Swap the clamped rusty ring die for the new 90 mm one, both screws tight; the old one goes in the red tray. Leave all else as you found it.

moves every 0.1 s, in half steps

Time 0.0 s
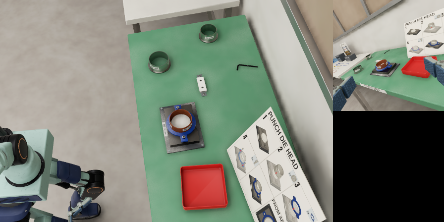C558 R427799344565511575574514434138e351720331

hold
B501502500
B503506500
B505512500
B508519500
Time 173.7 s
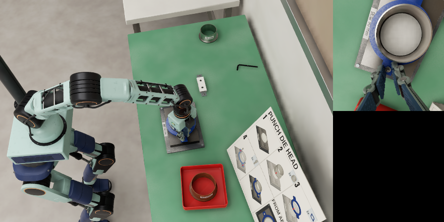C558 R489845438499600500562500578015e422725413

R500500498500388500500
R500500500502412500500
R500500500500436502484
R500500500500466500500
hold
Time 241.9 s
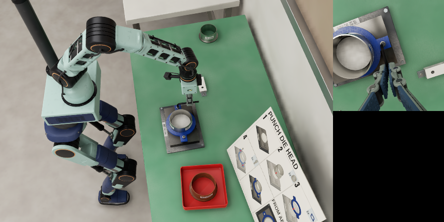C558 R496839475500600501490499599004e433712454

R499502504
hold
hold
R498494502
R498488500
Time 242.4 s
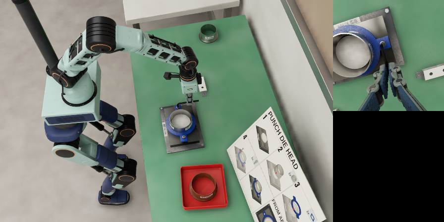C558 R496838475500600501487499599004e432712454

R500482500
R500480498498502502500
R501468496496506501500
R501456496494512499500
R501456486494518499500
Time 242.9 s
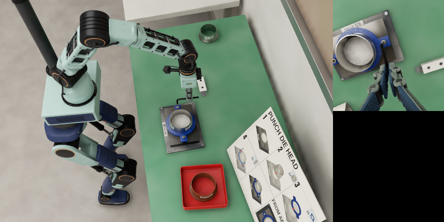C558 R496829474500600498494502600004e428708457

R502466469496522499500
R505480442498530500500
R505492418500538500500
R507500399500544500500e496508466
R508500391500548500500
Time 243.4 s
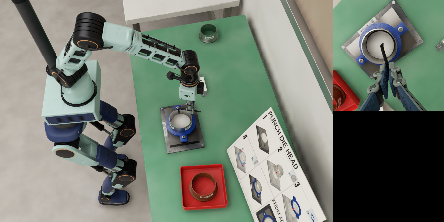C558 R498826454499600497528503596004e425707454

R508500391500550500500
R506500393498548500500
R506504413498540500500
R504508434498532498500
R500522459498524498500
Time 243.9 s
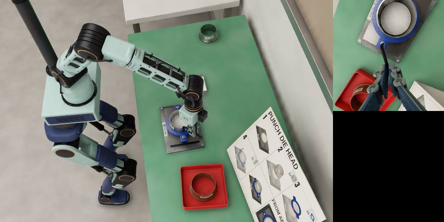C558 R500827430499600498562503578004e427711446

R498536480498516500500
R499542492498512500500
R497536496500510500500
R498520498
R500506500
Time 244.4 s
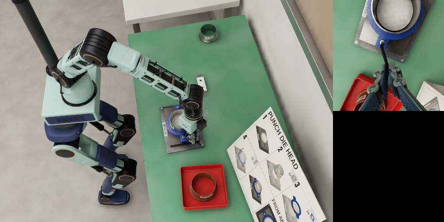C558 R499836429498600498569503572004e431714444

hold
hold
R498500500
R496504501500502498500
R496506501
R498506500
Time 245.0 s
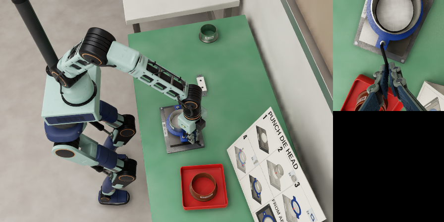C558 R498836429499600497569503572004e430714444

R500506500
R500506500
R500504500
R500504500
R500504500
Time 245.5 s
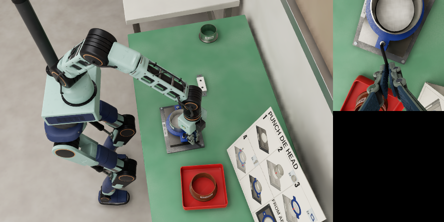C558 R498838429499600497569503572004e431715444

R500504500
R500506500
R500508500
R500506500
R500500500
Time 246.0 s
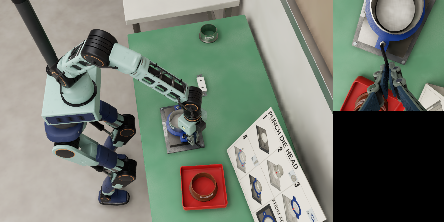C558 R498839429498600498569503572004e431715444

hold
hold
hold
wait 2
R498500498500508500500
R495500495500516502500
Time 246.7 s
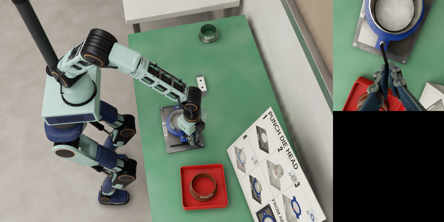C558 R498839429499600497571503570004e431715444

R490500492500524502500
R488498490500532500500
R484498491498534500500
R482500491498536502500
R482500491500538502500
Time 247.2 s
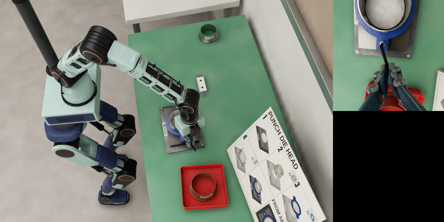C558 R495839426498600498589503546004e431714446

R480500492500538502500
R478500492500540502500
R477500494500538502500
R477500494500538502500
R475500497500540502500
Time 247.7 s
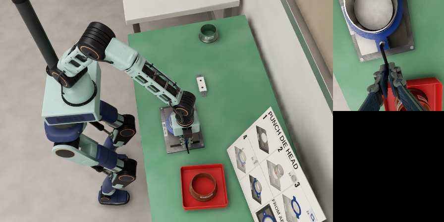C558 R492839425498600499598502518004e429712448

R473500499500540502500
R473500499501540504500
R472500501501540504500
R472500503501540504500
R471500506503542504500
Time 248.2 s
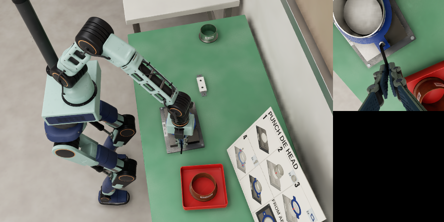C558 R487839425499600499598501482005e428710451

R471500508503540504500e491494504
R471500509503540504500
R470500512503542504500
R470500514503542504500
R470500516503542506500
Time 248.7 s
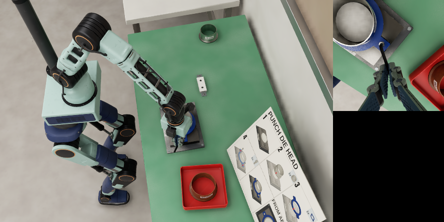C558 R483839426500600499587500451005e426708454

R471500520503542506500
R472500522505542503500
R472500524505542503500
R473500528505542505500
R473500530505542505500
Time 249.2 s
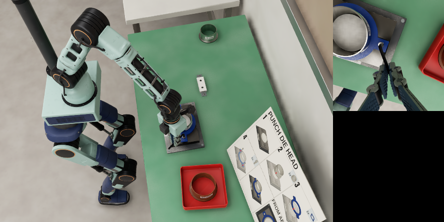C558 R480839428501600499566499425006e425706457

R475500531505542505500
R476500535507542505500
R478500537507542505500
R479500541507542505500
R482500542507542505500
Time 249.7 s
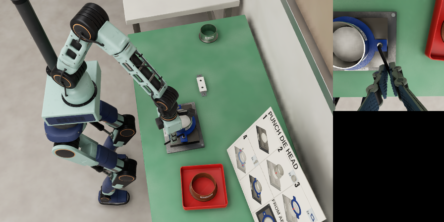C558 R478839431501600499538499408007e425705461

R484500544507542505500
R487500547509542502500
R491502549509542502500
R493502550509538502500
R495502550509532502500e499498504
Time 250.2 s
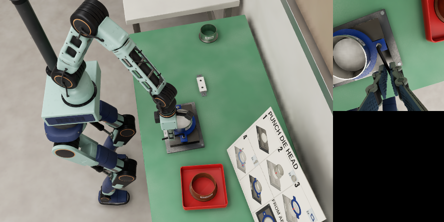C558 R477839435501600498507498400009e425704466

R496502545509524502500
R498502543
hold
hold
R497502537511502502500
R496502533511496502500
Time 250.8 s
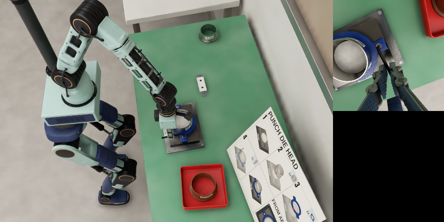C558 R477839435501600499502499400008e424704465

R497502527509490502500
R496502521509486502500
R497502515507484503500
R498502509506484501500
R498502502504484501500
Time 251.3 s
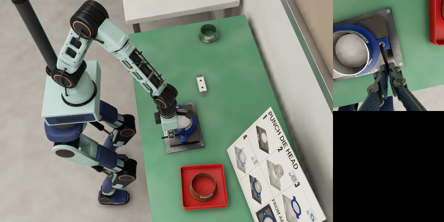C558 R477839435500600501518501402005e425704463

R499502496502480502500
R501502494500482502500
R501500496500488502500
R500500498500494500500
hold
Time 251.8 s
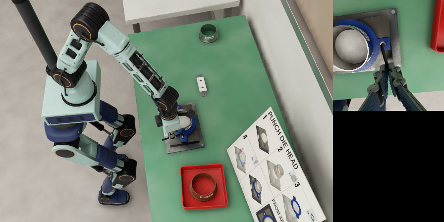C558 R477839434499600502530502405004e425705461

hold
R500494500
R500488500
R500484500
R500482500
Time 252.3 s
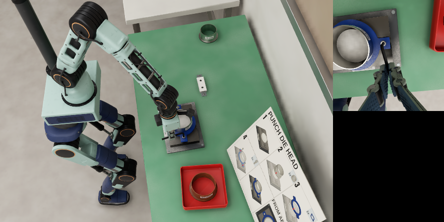C558 R477837434499600502530502405004e424704462

R500470500
R500458500
R505450503500492498500
R513450506500482498500
R527462515499460494500
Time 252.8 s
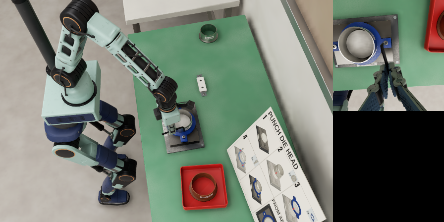C558 R478825434500600502536502407004e417700465

R542480527498436490500
R553494535495418487500
R558502536493412485500
R562506537489408484500
R562506539487408484500e508506486
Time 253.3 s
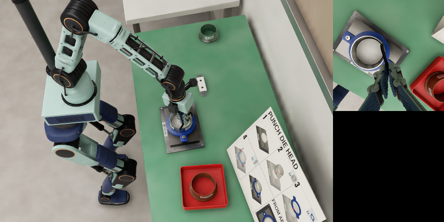C558 R492823443511599500590490458004e418701465

R562504539485406485500
R562504537483406483500
R560504539481408485500
R560506539475408486500
R562510537468410490500
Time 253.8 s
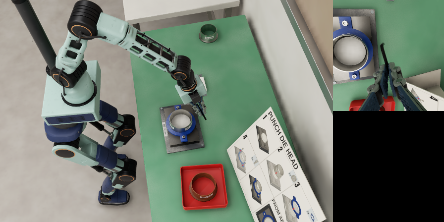C558 R508825453524597499590479537004e423704462

R562516537460412493500
R558528538451416499500
R556536536440420507500
R546540528437438514500
R537542522438454516500e567548585
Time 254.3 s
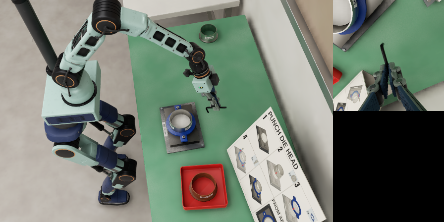C558 R525833464530592474528517594004e438711475

R527542515442468517500
R522542510444478519500
R520542508447484520500
R518542507447486522500
R514538508453488521500
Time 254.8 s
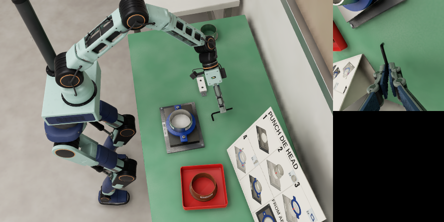C558 R531845467523574437499565576004e455731496

R512534508459490518500
R509526504468492514500
R507516503479494510500
R502506502
R500502500
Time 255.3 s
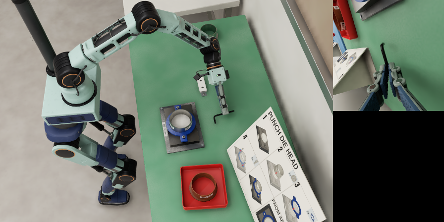C558 R534851469520559422485581557004e461747506

hold
hold
R500512500
R500522500
R498522502509500502500
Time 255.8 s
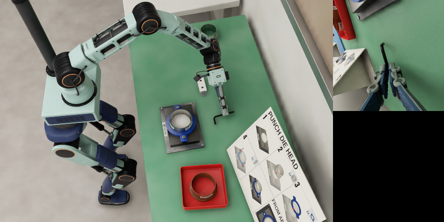C558 R534853469520559422486581557004e462748506

R499514506520500506500
R497512505530500507500
R498510502536502507500
R500506498536502507500
R500504498536500507500
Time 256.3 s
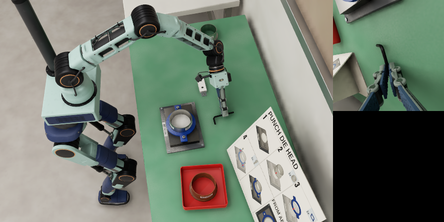C558 R534855469515577438481564575005e462741494

R500504498534500506500
R500502498534500506500
R502502498530500507500
R502502498528500507500
R502500498522500506500
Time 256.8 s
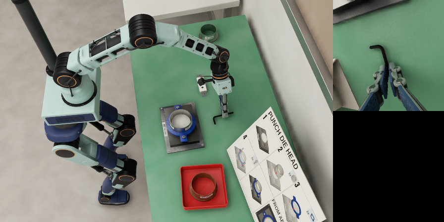C558 R534856469510591460478541588005e460737478

R500500498517500503500
R500500498511500502500
hold
hold
hold
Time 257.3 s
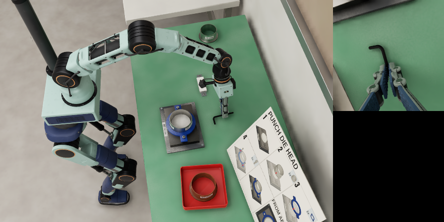C558 R534856468507595471477530592005e460737472

R500500500498500500510
R500500500498500500508
hold
hold
hold
hold
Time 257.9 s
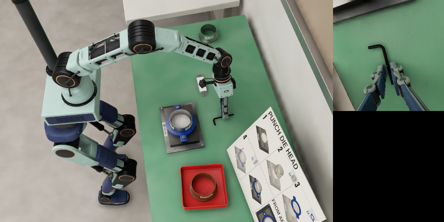C558 R534855468507595470477531592013e460737473

R500486500
R500470500502500500500
R500456500504500497500
R498456498506500497505e480470481
R495466497513498492500e473466464
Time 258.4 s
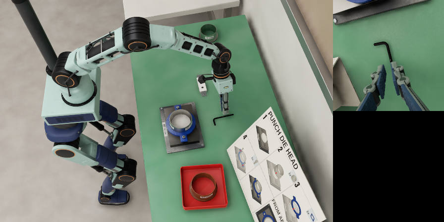C558 R533847469509596472477529593014e457731471

R495480493522498486500
R490492490529496480500
R490498492532496478500
R490500492533496480500
R492500491529496480500
